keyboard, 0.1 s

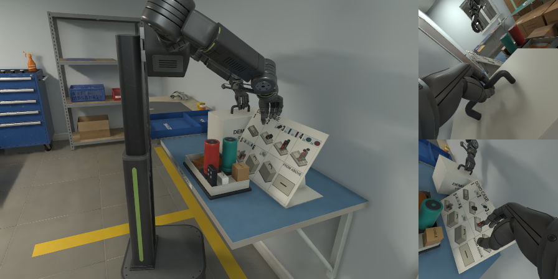R 198 235 832, 9 98 18, 45 -20 87, 33, tips 13 17 105, 18 62 106, 3 62 105, -11 62 102, -23 63 92. L 179 339 1383, 6 96 -29, -22 30 93, 0, tips 14 -39 102, 18 -46 105, 3 -36 102, -10 -37 101, -23 -43 92. Base. Camera 1357, 1 36 93, 100 -3 0

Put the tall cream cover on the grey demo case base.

-
